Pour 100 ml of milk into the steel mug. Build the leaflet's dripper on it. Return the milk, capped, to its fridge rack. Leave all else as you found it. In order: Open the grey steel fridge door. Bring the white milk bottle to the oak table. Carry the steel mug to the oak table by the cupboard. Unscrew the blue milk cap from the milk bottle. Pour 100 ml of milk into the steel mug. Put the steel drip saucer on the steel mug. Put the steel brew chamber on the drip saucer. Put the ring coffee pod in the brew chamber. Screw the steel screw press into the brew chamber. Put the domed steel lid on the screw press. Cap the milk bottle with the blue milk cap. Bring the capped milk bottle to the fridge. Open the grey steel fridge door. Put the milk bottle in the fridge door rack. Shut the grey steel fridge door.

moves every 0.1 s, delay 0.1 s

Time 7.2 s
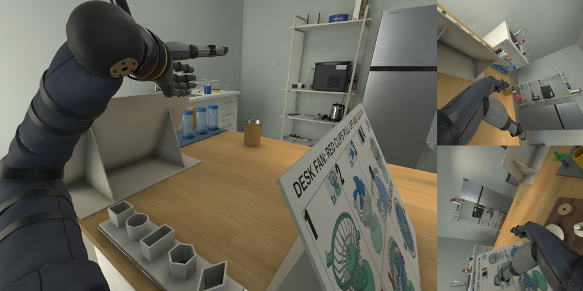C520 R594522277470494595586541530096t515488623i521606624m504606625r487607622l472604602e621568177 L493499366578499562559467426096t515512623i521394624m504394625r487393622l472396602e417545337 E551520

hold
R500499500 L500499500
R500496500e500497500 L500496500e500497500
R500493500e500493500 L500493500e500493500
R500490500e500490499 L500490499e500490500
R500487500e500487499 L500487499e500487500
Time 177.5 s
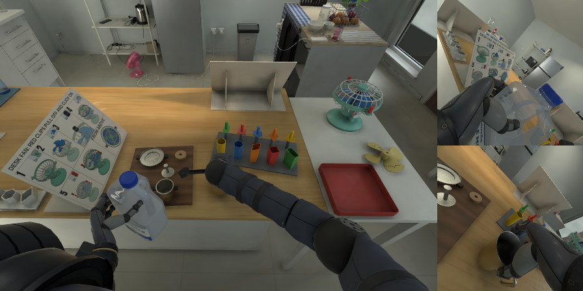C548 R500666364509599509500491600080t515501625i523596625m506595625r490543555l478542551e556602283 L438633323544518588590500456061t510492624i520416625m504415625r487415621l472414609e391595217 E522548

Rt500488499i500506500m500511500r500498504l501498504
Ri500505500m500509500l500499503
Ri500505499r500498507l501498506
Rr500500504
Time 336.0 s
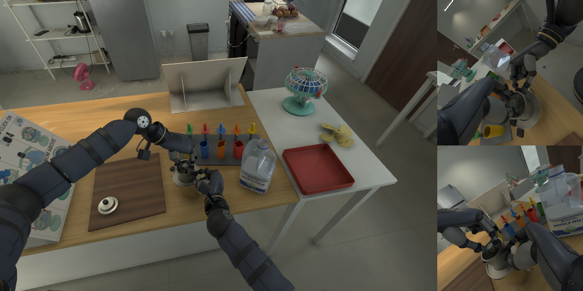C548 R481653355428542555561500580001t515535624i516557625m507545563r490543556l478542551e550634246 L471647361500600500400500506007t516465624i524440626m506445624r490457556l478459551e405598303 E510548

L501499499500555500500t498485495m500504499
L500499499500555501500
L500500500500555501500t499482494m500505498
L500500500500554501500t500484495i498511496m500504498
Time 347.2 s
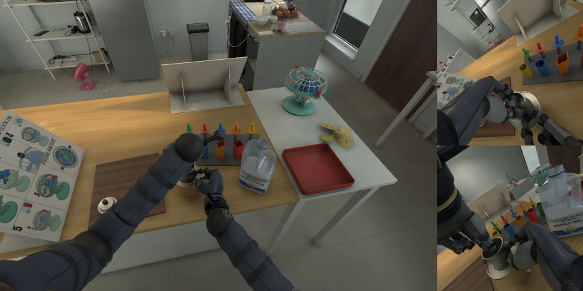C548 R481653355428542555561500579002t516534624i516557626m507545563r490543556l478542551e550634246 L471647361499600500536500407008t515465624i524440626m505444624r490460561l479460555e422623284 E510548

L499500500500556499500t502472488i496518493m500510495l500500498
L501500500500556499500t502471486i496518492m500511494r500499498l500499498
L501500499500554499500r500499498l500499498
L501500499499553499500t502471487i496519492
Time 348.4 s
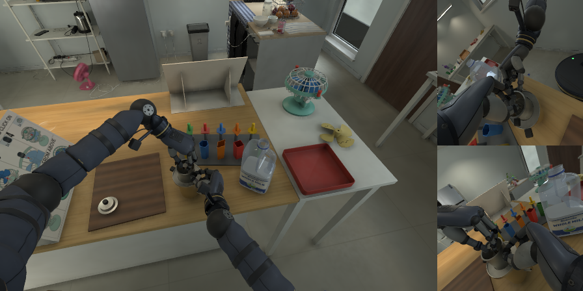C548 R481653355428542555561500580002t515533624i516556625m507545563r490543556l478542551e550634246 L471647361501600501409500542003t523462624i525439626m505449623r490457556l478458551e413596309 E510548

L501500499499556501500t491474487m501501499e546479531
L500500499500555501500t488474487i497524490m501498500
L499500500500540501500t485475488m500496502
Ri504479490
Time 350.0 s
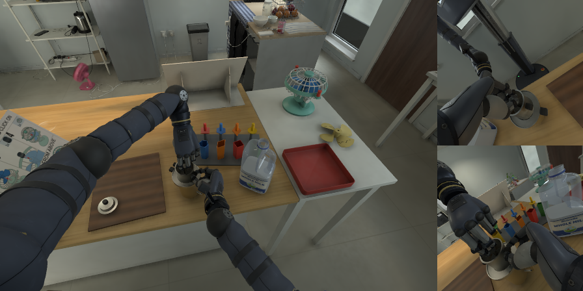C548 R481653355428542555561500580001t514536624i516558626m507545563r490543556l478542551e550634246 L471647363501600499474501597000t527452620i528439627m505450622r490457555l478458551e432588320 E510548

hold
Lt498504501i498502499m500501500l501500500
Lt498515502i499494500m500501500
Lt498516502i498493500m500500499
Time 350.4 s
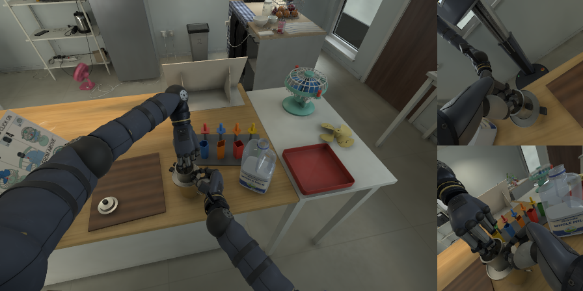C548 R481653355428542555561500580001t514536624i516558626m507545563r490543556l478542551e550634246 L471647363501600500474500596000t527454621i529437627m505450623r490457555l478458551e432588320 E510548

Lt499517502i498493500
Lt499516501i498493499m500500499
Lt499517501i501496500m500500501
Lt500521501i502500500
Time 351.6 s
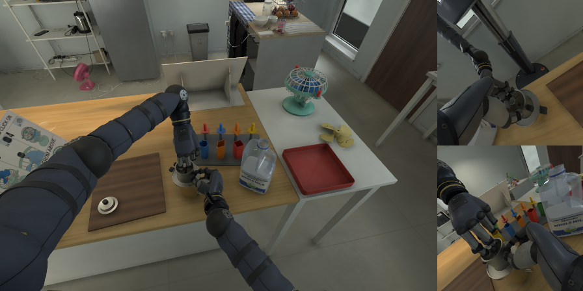C548 R480653355428542555560500580001t515535624i516558626m507545563r490543556l478542551e550634246 L471646363501600500473500596024t520477624i526432626m505444623r490459562l479461556e432588320 E510548

L500491499t498498500m501499502
L499492499t499497500m500498500e495494502
L499496496500500501500e493494501
L499499493500496501500e489499499
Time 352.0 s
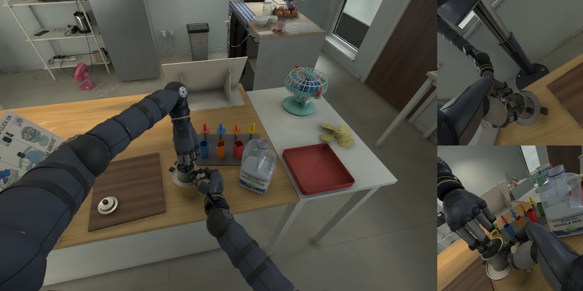C548 R481653355428542555561500579001t516535624i516558626m507545563r490543556l478542551e550634246 L471643363500600500473500596023t515473625i523434625m506436625r490460566l478461560e430586321 E510548

L499501494500478500500m500499500e476506491
L499501497500458500500
L499500500500447500500
L499499500500445499500
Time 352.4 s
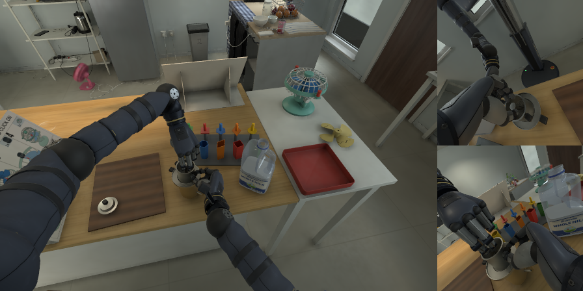C548 R481653355428542555561500580001t516535624i516558626m507545563r490543556l478542551e550634246 L470644361499600500437499578023t515472625i523435625m506434625r490460566l478461560e417590314 E510548

L500499500500444499500
L500499499500444499500
Rt504524490i505474488 L500500500501446500500
L500500500501447500500
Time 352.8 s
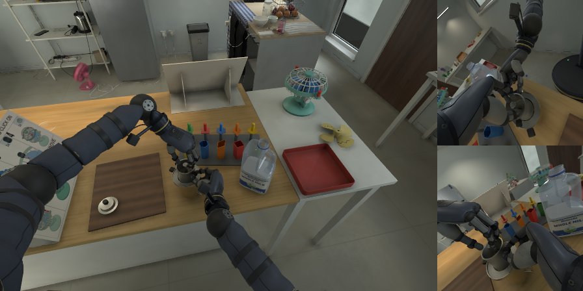C548 R481653355428542555561500580001t516535624i516558626m507545563r490543556l478542551e550634246 L470644361499600499400499507023t515472625i523435625m506434625r490460566l478461560e400595301 E510548

L502499499501448499500e483517470
L502499499501448499500e501536467
L501500500501447500500e515543469
L500500501501445501500
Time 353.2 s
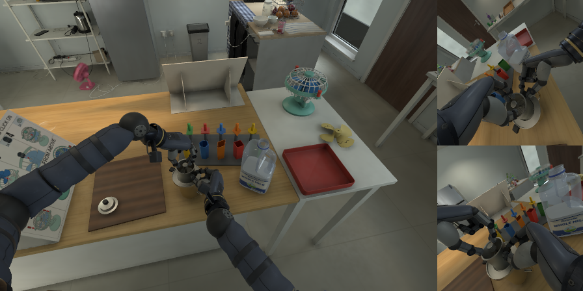C548 R481653355428542555561500579001t516535624i516558626m507545563r490543556l478542551e550634246 L471643360500600499423499436023t515472625i523435625m506434625r490460566l478461560e398606288 E510548

L500500501501444501500
L500500501501444501500
L500500501501444501500
L501500501501446501500
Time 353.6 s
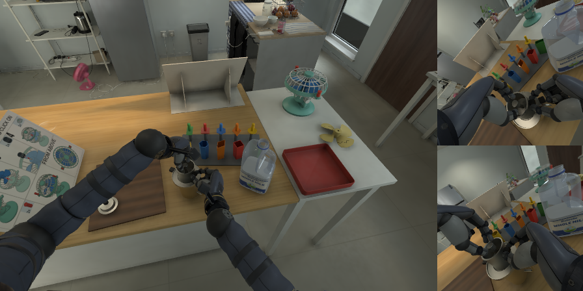C548 R481653355428542555561500579001t516535624i516558626m507545563r490543556l478542551e550634246 L470644361500600499494499400023t515472625i523435625m506434625r490460566l478461560e412618286 E510548

L501502500501463501500
L501506499500484502500
L499509499
L499508500
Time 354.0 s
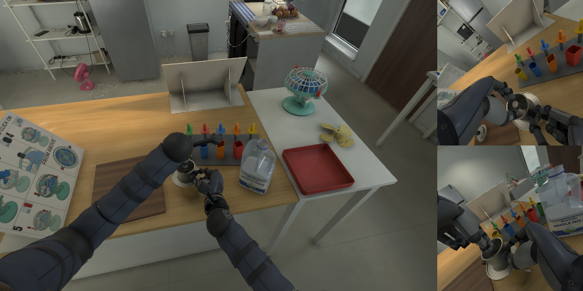C548 R481653355428542555561500579001t516535624i516558626m507545563r490543556l478542551e549634246 L470645361500600500537500407023t515472625i523435625m506434625r490460566l478461560e422622286 E510548

L499505500
hold
L501501500500500500500
hold
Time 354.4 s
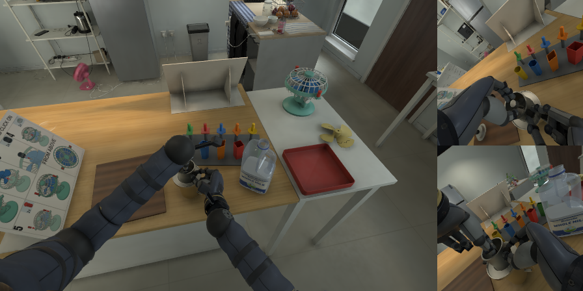C548 R481653355428542555561500579001t516535624i516558626m507545563r490543556l478542551e550634246 L470647361499600500536500407022t515472625i523435625m506434625r490460566l478461560e422622286 E510548

hold
Lm500500501
hold
L500501500
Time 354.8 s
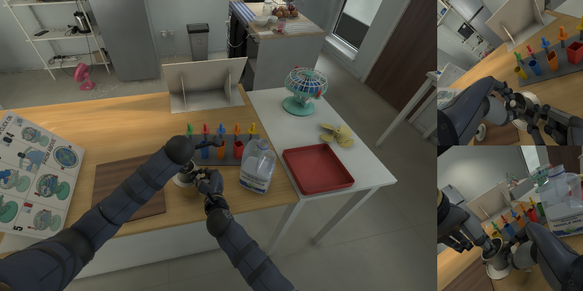C548 R481653355428542555561500579001t516535624i516558626m507545563r490543556l478542551e550634246 L470647361499600500537500407022t515472625i523435625m506435625r490460566l478461560e422622286 E510548

hold
Lm500499500
hold
hold
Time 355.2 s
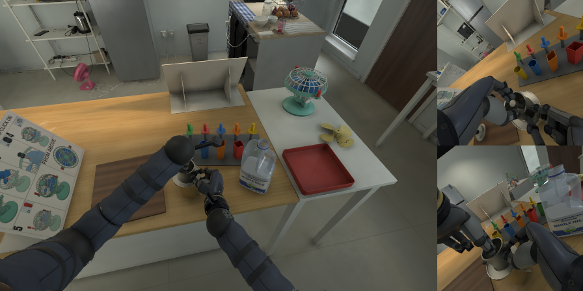C548 R481653355428542555561500579001t516535624i516558626m507545563r490543556l478542551e550634246 L470647361499600500536500407022t515472625i523435625m506435625r490460566l478461560e422622286 E510548

L501500500t500494500i500503501m500505500
L502500501
Lt500494500i500505500m500505500
Li500507500m500505500
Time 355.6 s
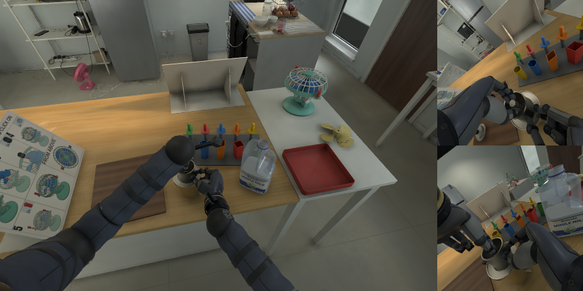C548 R481653355428542555561500579001t516535624i516558626m507545563r490543556l478542551e550634246 L471647361499600500537500407014t515468625i523437626m506439625r490460566l478461560e423622286 E510548

Lt500500499m500505500
Li500501499m500506499
Lt501496499i500504499m500501499
Lt502484496i499508498m500504498r500500499l501500499
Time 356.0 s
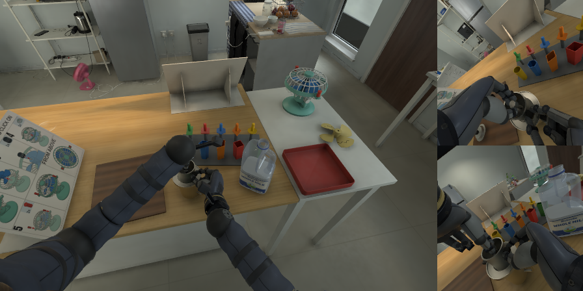C548 R481653355428542555561500579001t516535624i516558626m507545563r490543556l478542551e550634246 L471647361499600500537500407012t514469625i524440626m506444626r490460566l478461560e423622286 E510548

Lt503476492i498512496m499507496r500500497l501500497
Li497513495m499509496
Lr500500497l501500497
Lt503479492i497514495r500500497l501499497
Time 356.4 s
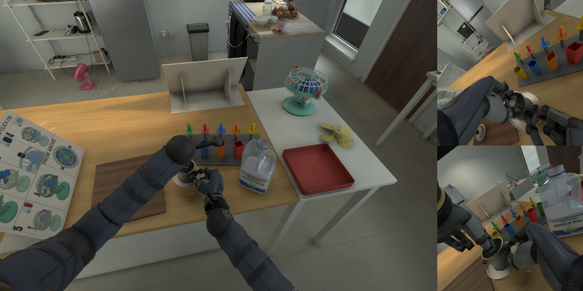C548 R481653355428542555561500579001t516535624i516558626m507545563r490543556l478542551e550634246 L471647361499600500537500407007t514465624i525440626m505446624r490460563l479461557e423622286 E510548

Lt503478492i497515495r500500497
Lm500506497r500500497l500500498
L500500500500502500500r500499497l500500498
L500500500500515500500
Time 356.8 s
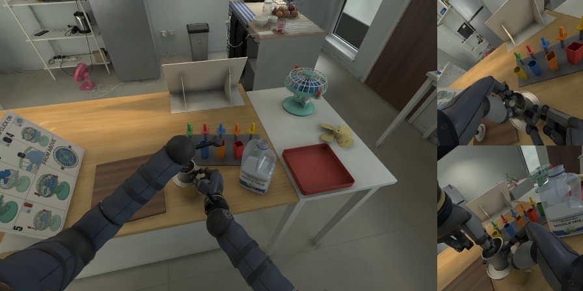C548 R481653355428542555561500579001t516535624i516558626m507545563r490543556l478542551e550634246 L471647361499600500536500407007t515465624i525440626m505446625r490460560l479460554e422622286 E510548

Rt503524490 L500500500500528500500
L499500499500534500500t502477491i496516493r500499498l500499499
L499500499500533499500t501475489i496519492m500507496
L500500500500521499500t500473488i496521491m500507496l500499499
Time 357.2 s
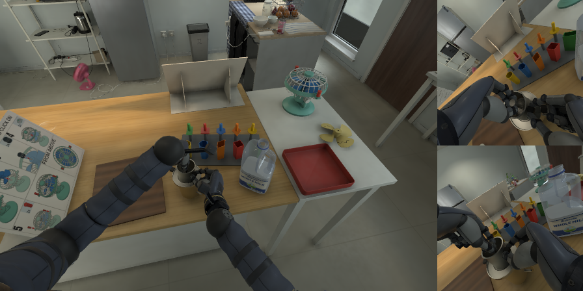C548 R481653355428542555561500579001t516534624i516557626m507545563r490543556l478542551e550634246 L471647361499600500498500400006t518464624i524439627m506447624r490459557l479460552e410618284 E510548

Lr499499499l500499499
L502499499500502500500t498474489i494523491m500503499
Li493522491r499499499
L500500500499504500500
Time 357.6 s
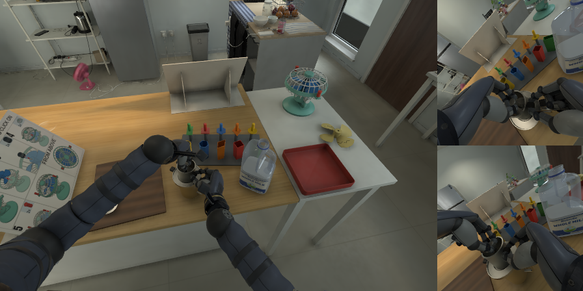C548 R481653355428542555561500579002t517534624i516557625m507545563r490543556l478542551e550634246 L471647361499600500486500401004t518463624i524438627m505449623r490458556l478459551e408617284 E510548

L499500500499520500500t496478491i496523491m500501500r500499499
L499500500500534500500t495483493i496520492m501499501
Rt501525490 L499500500500526499500t494482493i496521492r500499500
Lt493480491i497524490
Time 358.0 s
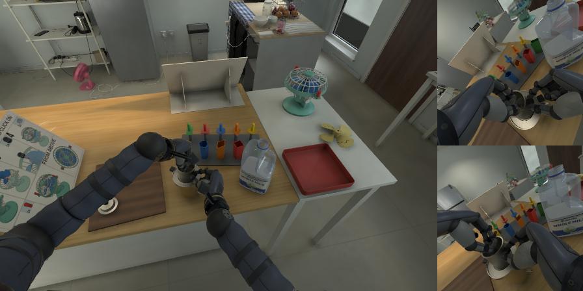C548 R481653355428542555561500579002t517534624i516556625m507545563r490543556l478542551e550634246 L471647361499600500456500410004t519462624i524436627m506450623r490457556l478458551e402612285 E510548

L501500499500502500500t496477490i496526490m500500499
Lt499477489i495526489
L501500500500500500500t506478491i495522491m499508495
hold
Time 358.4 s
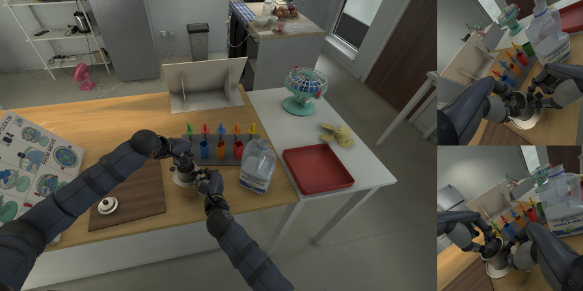C548 R481653355428542555561500579002t515534624i516557625m507545563r490543556l478542551e550634246 L470647361499600500453500412001t508460622i517440626m506449623r490457556l478458551e401611285 E510548

hold
L501500498t508478490i498512495m500507497
Rt506525490
hold
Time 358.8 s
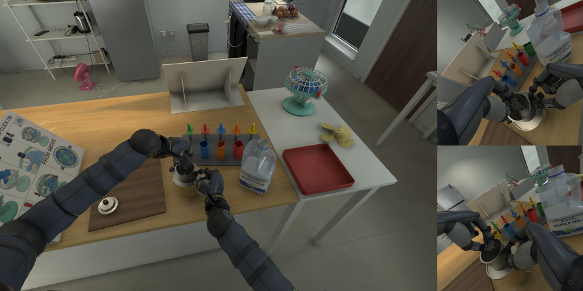C548 R481653355428542555561500580001t513534624i516557625m507545563r490543556l478542551e550634246 L470647362499600501453500412000t511458622i523446625m506449622r490457556l478458551e401611286 E510548

Lt507478490m499508496
Lt507479490i499512495m499507497
L502502497t507486493i499507497m499502499r500501501l500500501
L502502497499501500500t506504499i501495500m500490502r500502504l501502503
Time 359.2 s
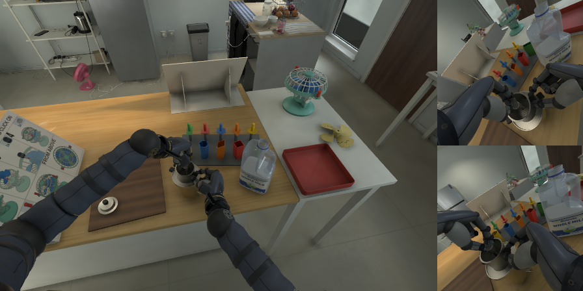C548 R481653355428542555561500580001t513534624i516557625m507545563r490543556l478542551e550634246 L470647362499600501453500412000t510457622i523446625m506449623r490457556l478458551e401611285 E510548

Lt505520501i501486500m500479503r500501506l501502505
Lt505523502i501484500m500477504r500502508l501502507
L502501498t506523503i501487500m501480503
L501500500t502510501l500500503
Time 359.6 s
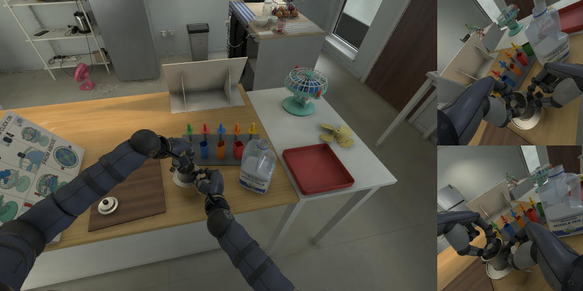C548 R481653355428542555561500580002t515534624i516557625m507545563r490543556l478542551e550634246 L471647361499600500452500412026t514473622i523432625m506432625r490460564l479461558e401611285 E510548

Lt502509502i500499501r500500501
Lt501509502i500500501m501491502r500500501
Lt501507502i500499501
Lt500498500i500501499m500500501r500500499
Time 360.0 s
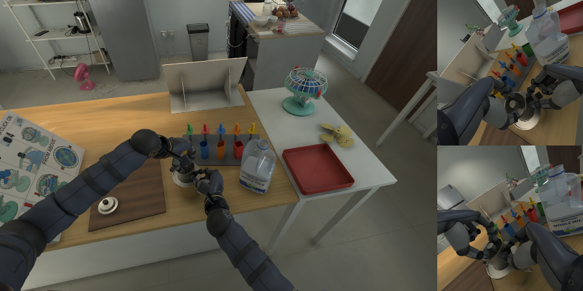C548 R481653355428542555561500579002t515534624i516557625m507545563r490543556l478542551e550634246 L471646361500600500452500412033t515476623i524429626m507428625r490460566l479461559e401611286 E510548

Lt500492499i500503499m499504500r500500497l500500498
Lt500490498i499504499m499505499l501500497
Lt500504501i500498501m500499501r500500501l500500501
L500500500l500500502
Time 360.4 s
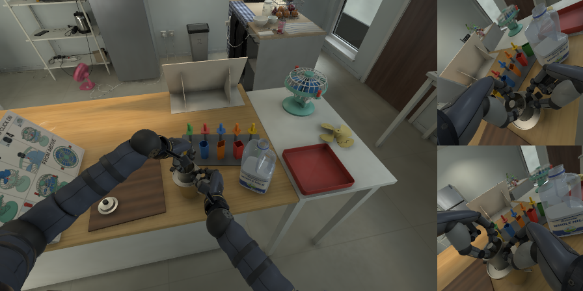C548 R481653355428542555561500579002t515534624i516557625m507545563r490543556l478542551e550634246 L471647361500600500452500412022t516469623i523432625m506432624r490460563l479461557e402611285 E510548

Lm501496502
Lm500496501
Rt504522492i504479491 Lt499505501m500496501
Rt501509497i501491497 L499497500t499506501m500495501
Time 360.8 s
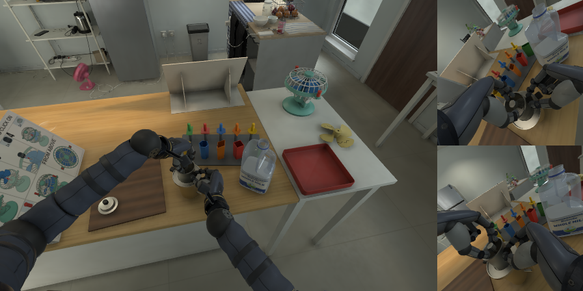C548 R481653355428542555561500579002t515534624i516557625m507545563r490543556l478542551e550634246 L471647361500600500452500412029t516474624i523430626m506430625r490460566l478461559e402611286 E510548

Rt500499500i500501500e505500504 L498491501500499500500
Rt500498500i500502500 L498479501t499505501
R501499500t500497500i500503500e508499506 L499469501t500501500m500501500
R504497497t501497500i500504500e511499503 L500475501t500498500m500502500
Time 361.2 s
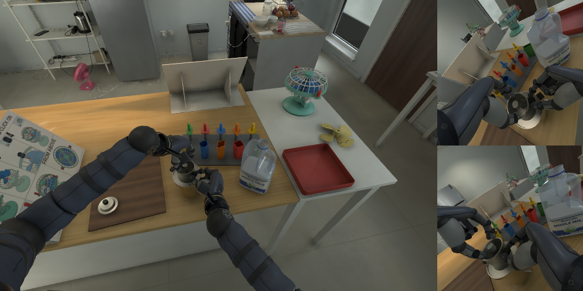C548 R481653355428542555561500579005t515531624i516559626m507545563r490543556l478542551e552634248 L470640361500600500453500412038t514480625i524429626m506426626r490460566l478461559e401609288 E510548

R509495493t500492500i499510500m500498503r500498503l500499503 L500489500
R512494490t500494500m500497505r500497504
R514491489m500499507r500498506l501498506
R519486485r500500504
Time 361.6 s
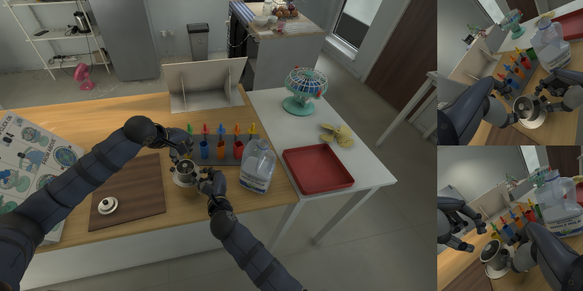C548 R485651352428542555561500579016t515525624i515568626m507542567r490540560l478540554e558634245 L470636361500600500453500412034t515478625i524429626m506428626r490460566l478461559e400608289 E510548

R525481481r500500502l500500503
R529479478m500500502r500500502l500500502e533500485
R530477478m499500502r500500502
R529477478m499500502r500500502
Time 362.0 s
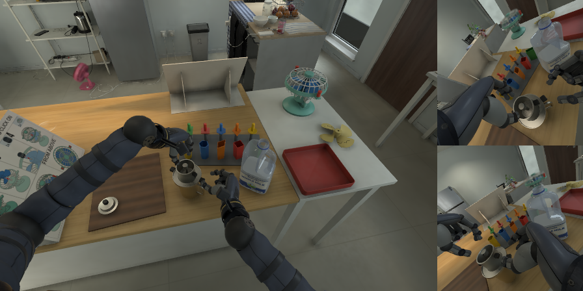C548 R496643344428542555561500579017t515524624i515570626m507543571r490540564l478539558e571634239 L470636361500600500453500412034t515478625i524429626m506428626r490460566l478461559e401608289 E510548

R529478478m500500502r500500502l501500501
R528478478m500501502
R527478478
R519485485
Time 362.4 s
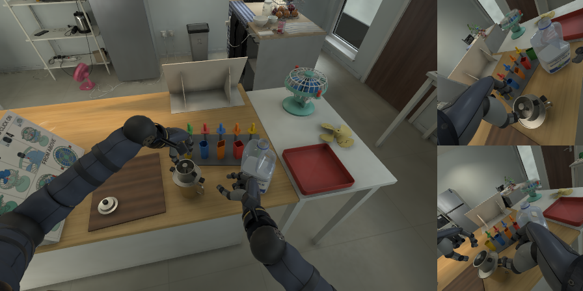C548 R508633334428542555561500579017t515524624i515570626m506543574r490540566l479539559e583632231 L470636361500600500453500412034t515478625i524429626m506428626r490460566l478461559e401608289 E510548

R508494494
hold
hold
hold
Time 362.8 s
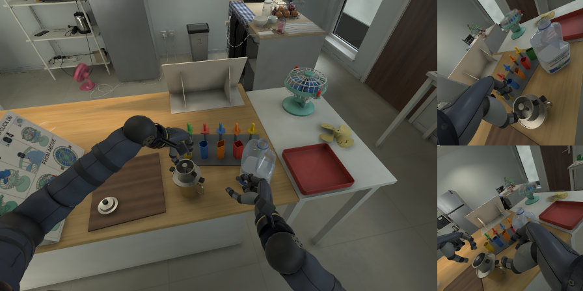C548 R511630332428542555561500579018t515524624i515570626m506543574r490540566l479539559e585631230 L470636361500600500453500412034t515478625i524429626m506428626r490460566l478461559e400608289 E510548

hold
L501499500
L502499500
L501499500
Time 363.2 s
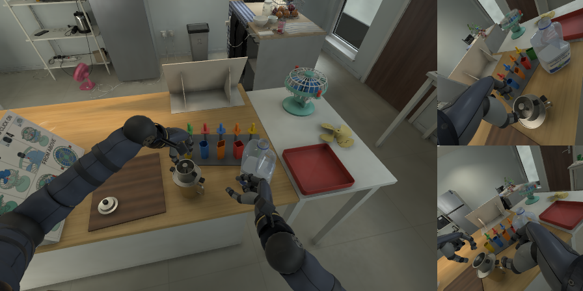C548 R511630332428542555561500579018t515524624i515570626m506544574r490540566l479539559e585631230 L470636362500600500453500412034t515478625i524429626m506428626r490460566l478461559e401608289 E510548

hold
hold
hold
R507502497497505501500 L481497495500492500500
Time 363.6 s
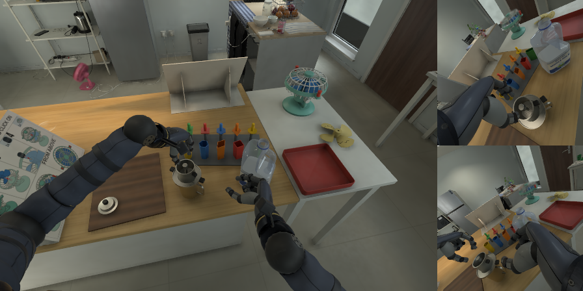C548 R511630332428542555561500579018t515524624i515570626m506543574r490540566l479539559e585631230 L470636362500600500453500412034t515478625i524429626m506428626r490460566l478461559e401608289 E510548

R513504494493510502500 L463496491500485499500
R514504491491513502500 L455498488500482499500
R513503491492513501500 L455501488500482500500
R514504492492513501500 L457508490499482501500
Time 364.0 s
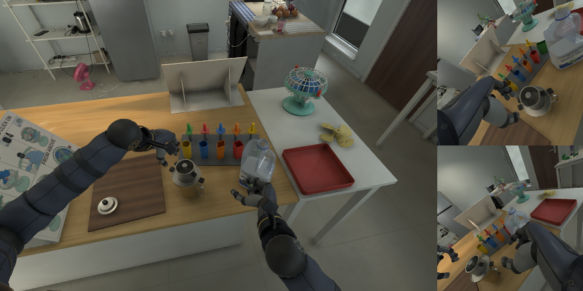C548 R517632329435546561571509569018t515524624i515570626m506544574r490540566l479539559e580633225 L456635358501600500472500404034t515478625i524428626m506428626r490460566l478461559e390606279 E510548

R515505493491513502500 L461516491499482501500
R515505494491513502500 L463521491500482500500
R515504494491513502500e486502497 L463524491500483500500
R514504493492513502500e488502499 L462525490500483500500
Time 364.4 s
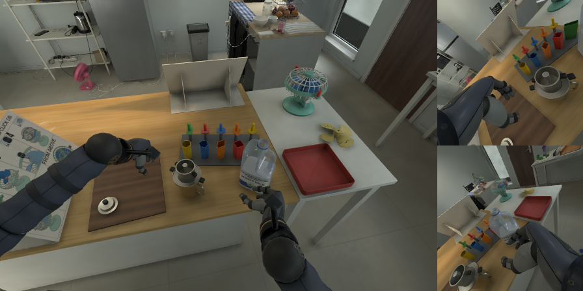C548 R523634326446553566583519553018t515524624i515570626m506544574r490540566l479539559e573634221 L438642354501600500499500400034t515478625i524428626m506428626r490460566l478461559e383604267 E510548

R514504493492513502500e492502503 L462526490500482501500
R514505493491512501500e496502508 L462526491500482501500
R515504494491512501500e495501508 L463525492500482500500
R515504494491513502500e495501509 L463526491500482500500
